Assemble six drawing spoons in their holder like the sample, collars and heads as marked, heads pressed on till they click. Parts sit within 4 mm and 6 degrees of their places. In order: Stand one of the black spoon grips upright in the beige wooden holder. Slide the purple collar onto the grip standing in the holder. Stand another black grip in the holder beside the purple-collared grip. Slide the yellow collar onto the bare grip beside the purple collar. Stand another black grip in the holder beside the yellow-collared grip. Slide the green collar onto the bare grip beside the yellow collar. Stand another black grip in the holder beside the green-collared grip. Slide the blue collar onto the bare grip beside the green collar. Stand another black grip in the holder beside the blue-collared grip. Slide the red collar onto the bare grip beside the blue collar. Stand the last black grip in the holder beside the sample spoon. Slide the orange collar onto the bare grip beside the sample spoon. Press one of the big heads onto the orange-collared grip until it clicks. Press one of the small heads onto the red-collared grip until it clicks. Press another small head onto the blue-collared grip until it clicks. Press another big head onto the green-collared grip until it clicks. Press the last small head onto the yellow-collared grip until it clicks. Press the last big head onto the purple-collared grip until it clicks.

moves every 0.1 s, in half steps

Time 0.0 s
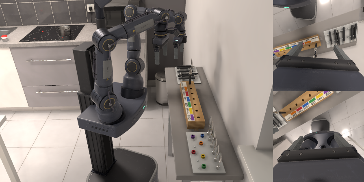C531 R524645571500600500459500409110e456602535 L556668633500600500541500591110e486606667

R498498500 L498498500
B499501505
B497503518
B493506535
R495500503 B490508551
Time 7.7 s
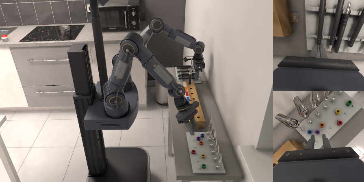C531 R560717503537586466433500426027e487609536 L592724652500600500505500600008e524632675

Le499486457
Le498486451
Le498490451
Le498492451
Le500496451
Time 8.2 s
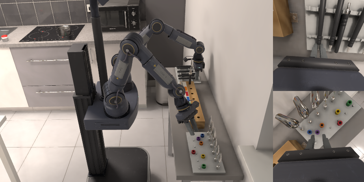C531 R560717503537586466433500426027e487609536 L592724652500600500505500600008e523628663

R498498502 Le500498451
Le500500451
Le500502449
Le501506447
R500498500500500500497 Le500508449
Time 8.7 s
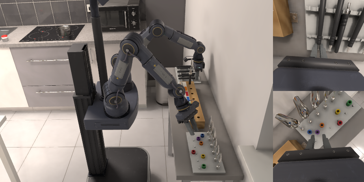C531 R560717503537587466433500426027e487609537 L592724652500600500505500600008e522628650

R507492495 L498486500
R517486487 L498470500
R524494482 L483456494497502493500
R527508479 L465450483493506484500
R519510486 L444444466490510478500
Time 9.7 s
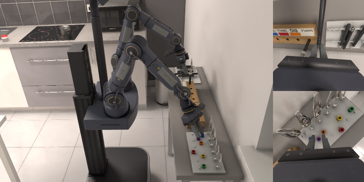C531 R566717499537587466433500426024e491612534 L568700634532593483521511597008e487605657

L434444423486512471500
L437442418486514471500
L442444413486514471500
L447444410486514471500
L456444403484514468500
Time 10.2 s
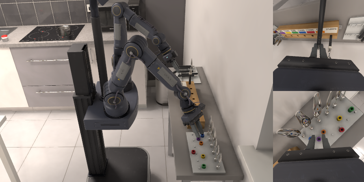C531 R566717499537587466433500426024e491612534 L553685611553578467536515592008e466601669

L464446397484514468500
L471450390484512468500
L480454388486512469500
R498498500 L491460384484514468500
L503466384484514468500
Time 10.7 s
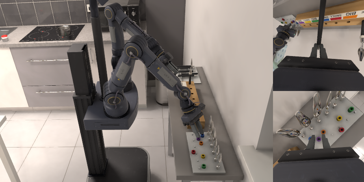C531 R566717499537587466433500426024e491612534 L549674582567555450551515585008e457601656

L513474384484514468500
L523480386484514468500e502524380
L535490389484514468500e517534377
L542498394486512469500e526546373
L549510400486512469500e534558372
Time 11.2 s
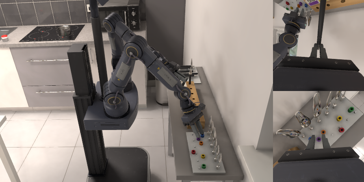C531 R566717498537587466433500426024e491612534 L557671553572528437564509577008e458608624

L554518403486514469500e544572374
L559530410486514469500e555586379
L559538420486512471500
L546540444486508477500
L533538468491506484500
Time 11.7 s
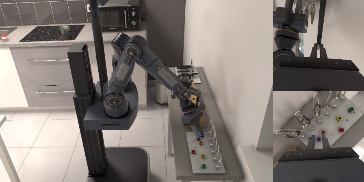C531 R566718498537587466433500426024e491612534 L570679532568503427573501569008e470628596

L516522489496504491500
hold
hold
hold
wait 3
L499496504
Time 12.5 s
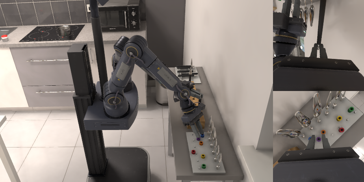C531 R566717499537587466433500426024e491612534 L572681531568501426574500568008e473633593

hold
hold
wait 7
L496498501
hold
hold
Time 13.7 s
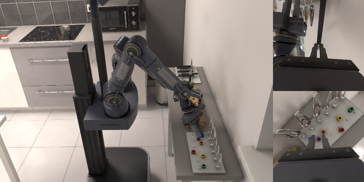C531 R566717499537587466433500426024e491612534 L572681531568501426574500568008e473632593

hold
R500508502 L500508502
R500516502 L500520502
R497520504 L500534502
R497518504 L498540502
R497516504 L497544504e505534476
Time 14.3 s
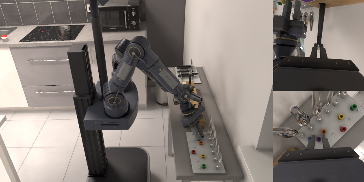C531 R566721499537587466433500426024e494613535 L572688531568501426574500568008e475636590

R498514502 L497538504
L498524502
hold
hold
R500498502502500500491 L497500504500498500517
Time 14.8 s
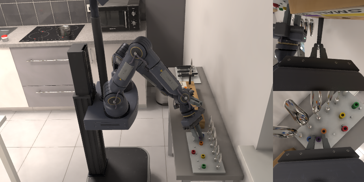C531 R566723499537587466433500426024e496614536 L572693531568500426574500568008e475641587

hold
R498498502
hold
hold
L498496502
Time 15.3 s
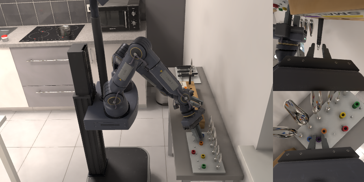C531 R567724499537587467433500426018e496614535 L572694531568501427573500568025e475641587

hold
hold
hold
Le509496506
Le522486515
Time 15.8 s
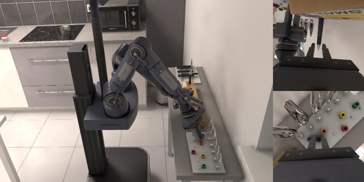C531 R566724499537587467433500426018e496614535 L572693531568501427573500568025e475640587

L500498502e529480520
R498494502 L494498507e530478522
R498484502 L484498517e518476522
R497466504 L475498532502498502500
R500448510500496498500 L472500549504490509500
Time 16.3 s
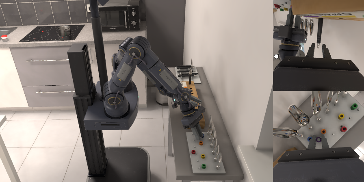C531 R566720499537587467433500426018e493612534 L569693534569501427573500569025e479634593

R502434519500488500500 L474504566509480516500
R504418531500480500500 L477508581512474521500
R507410546500474500500 L482510590514472523500e454456534
R510412559500472500500 L485512595513472525500e456460534
R512420570500470500500 L487510595516472524500
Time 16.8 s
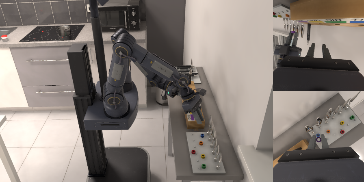C531 R568700508542587474447500415018e477608531 L564696554580522445556504583025e469623601

R513430578500472500500 L491510596516474524500
R515438585500472500500 L490512598518474524500
R515452585500474500500 L492512600518474524500
R512466574500478500500 L493510603518476524500
R506488550 L497510606517478526500
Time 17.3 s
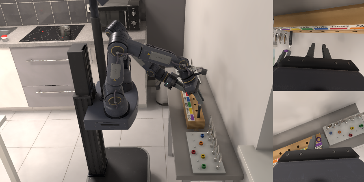C531 R572686528547587485469500405018e472606532 L562699580583546469535501594025e461615611

R503504527 L500512610519478528500
L502514613519480528500
R499500504 L503512615519482528500
R498498502 L507512616516484530500
L513512617514486531500
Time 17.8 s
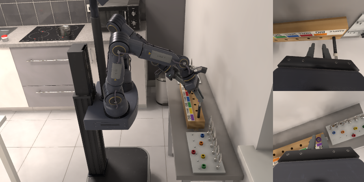C531 R573687531547587486470500405018e473606532 L563703609571570491520492598025e464609622

L517514618512488531500
L520514612510490531500
L525512609510490531500
L528512606506492530500e569498561
L532512604504492531500e575504564
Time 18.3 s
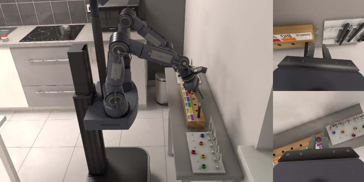C531 R573687531547587486470500405018e473606532 L569706638549587503514488598025e480605637

L538514606501492533500e580512557
L541514598500494531500e583522543
L544514593496494530500e586532538
L550514594496492532500
L554518588494490531500
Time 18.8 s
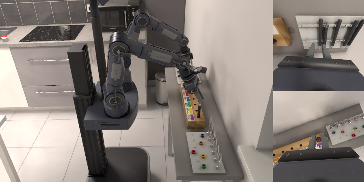C531 R573687531547587485470500405018e473606532 L581710663521598505511493599025e502612650

L557520583494490529500
L551522570493492525500
L540522547494494517500
L523516527496494511500
L508506510
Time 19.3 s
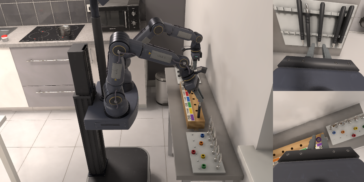C531 R573687531547587485470500405018e472606532 L592716678501600500505500600025e523628657

hold
hold
hold
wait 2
L500498500
hold
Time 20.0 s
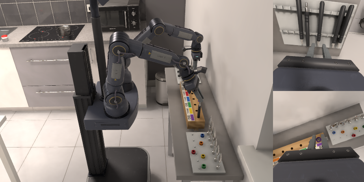C531 R573687531547587485470500405018e472606532 L593716679500600500504500600025e523628657

hold
hold
R500506502 L498512500
R500516502 L498524498
R500524502 L498528500
R498524500 L498524500
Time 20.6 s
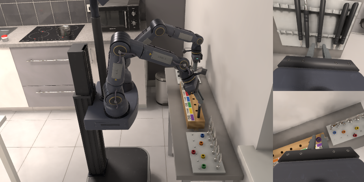C531 R573690532547587485470500405018e474606533 L593720679500600500504500600025e525630657

R496522501 L498520500
R498520502 L498514500
R498512500 L498506502
R498504500
hold
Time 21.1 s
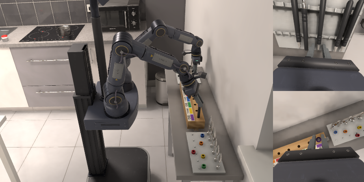C531 R573694532547587485470500405018e476607533 L593724679500600500504500600025e526631657

R498498502500500500512 L498498500500500500475
hold
hold
R498498500
hold
hold
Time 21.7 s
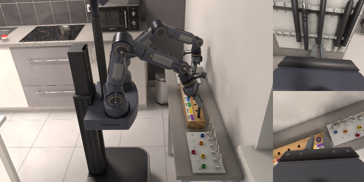C531 R573694532547587485470500405030e476607533 L593724679500600500504500600008e526631657

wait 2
R491486502 L498484500
R484472501 L495466497500500498500
R473464482500502498500 L482450486498504489500
R470472457499502496500 L467446471494506480500
R470494425498504491500 L453440448491506474500
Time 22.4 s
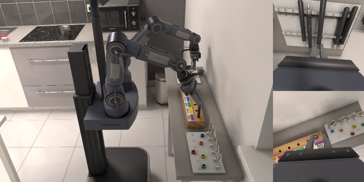C531 R569688528548586485469500405030e469606531 L590715676508600498506502600008e517623658

R475516403496506489500 L445440430491508472500e396422497
R479534394496508489500 L443442419490510469500e389430502
R481542390496508489500 L444446413488510467500
R485546395496506491500 L449450410488508467500
R488548396496506491500 L454452403488508467500
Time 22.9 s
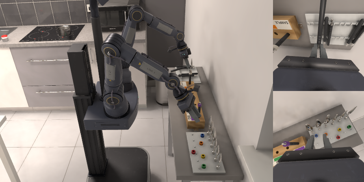C531 R564697501555581479464501407030e467607528 L576701655535593487515508599008e489605660

R495552395497504493500 L460454396490510467500
R498554398 L464458395490510467500
R504558399 L469460390489510465500
R508558408 L474462387489510465500
R510552433 L481464384489510465500
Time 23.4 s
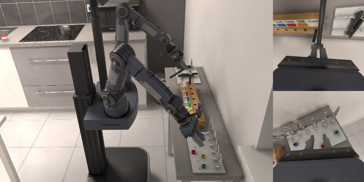C531 R565712475557579477462501407030e477615515 L568690627560576475526511596008e471601662

R506538460 L485466383489510465500
R503518486 L490470386489510465500
L495472385487510465500
R498498502 L499476384487510465500
R498498502 L503478384489510465500
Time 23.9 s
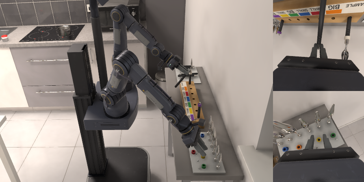C531 R566717469557579477462501407030e480619510 L567683596577551463538510592008e467602644

L506478381489510463500e504526399
L508482381489510463500e507534395
L513486384487510465500e508546391
L515488387489510465500e508556391
L515492385489510465500
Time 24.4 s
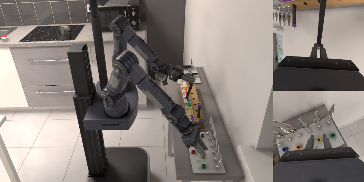C531 R566717469557579477462500407030e480619510 L570679564585521452548505588008e468612616

L514498391488508467500
L510508420491508474500
L506512452493506482500
L502508480
hold
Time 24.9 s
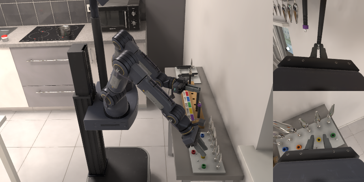C531 R566717469557579477462500407030e480619510 L573681545585500447553501585008e471626599

hold
L499498504500500498500
hold
hold
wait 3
R497496504 L497496504
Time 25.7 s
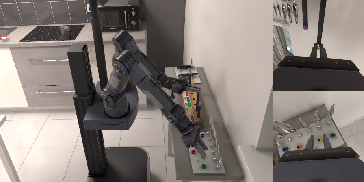C531 R566717469557579477462500407030e480619510 L573681546585500447553501585008e471626598

hold
L497498504
hold
hold
R500508502 L500508502
R500516502 L500520502
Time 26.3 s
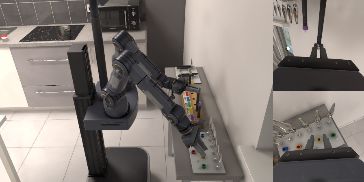C531 R566718469557579477462500407030e480619510 L573681546585500447553501585008e471626598

R500520502 L500532502
R500518502 L498542502
R498516502 L498544502e507530475
R498512502 L498540502e505528476
R498506502 L498524502500500500500e503518484
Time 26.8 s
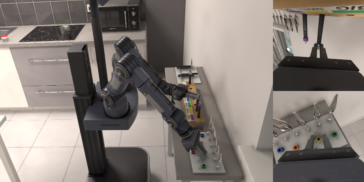C531 R566723469557579477462500407030e482622508 L573692546585500447553500585008e474633593

hold
hold
R499498504500500500484 L499496504500500500517
hold
hold
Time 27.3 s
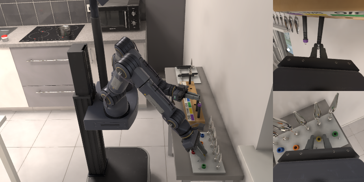C531 R566723469557579477462500407030e482622507 L573693546585500447553500585008e474633592

L498500502
hold
L498498502
hold
hold
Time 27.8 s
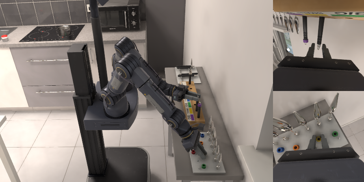C531 R566723469557579477462500407018e482622507 L573693546585500447553500585025e474633592

hold
hold
hold
hold
hold
